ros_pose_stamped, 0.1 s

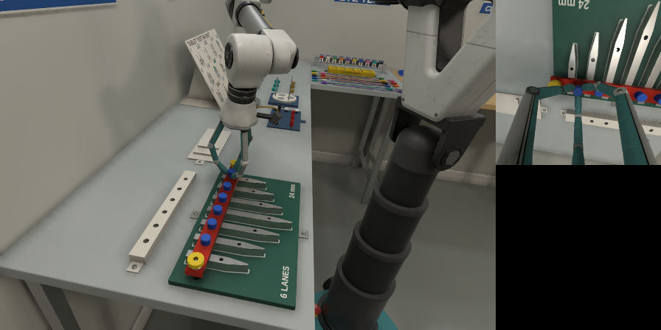R 365 -196 66, 3 -12 -99, 79 61 -5, 16, tips 0 -15 199, 12 7 199, -13 7 199. Base. Camera 539 383 473, -30 -79 -54, -95 31 7
pose: {position: {x: 0.3647, y: -0.1961, z: 0.0662}, orientation: {x: 0.442, y: 0.895, z: -0.048, w: 0.040}}
gripper: {position: 0.0162}
thumb: {thumb_x: 0.0000, thumb_y: -0.0146, thumb_z: 0.1990}
index: {index_x: 0.0122, index_y: 0.0066, index_z: 0.1988}
middle: {middle_x: -0.0132, middle_y: 0.0071, middle_z: 0.1987}
base: {forward: 0.0000, left: 0.0000, turn_left: 0.000}

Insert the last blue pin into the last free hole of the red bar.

pose: {position: {x: 0.3652, y: -0.1957, z: 0.0611}, orientation: {x: 0.442, y: 0.895, z: -0.048, w: 0.041}}
gripper: {position: 0.0007}
thumb: {thumb_x: 0.0000, thumb_y: -0.0106, thumb_z: 0.1980}
index: {index_x: 0.0066, index_y: 0.0035, index_z: 0.1968}
middle: {middle_x: -0.0074, middle_y: 0.0033, middle_z: 0.1966}
base: {forward: -0.0001, left: 0.0001, turn_left: 0.000}
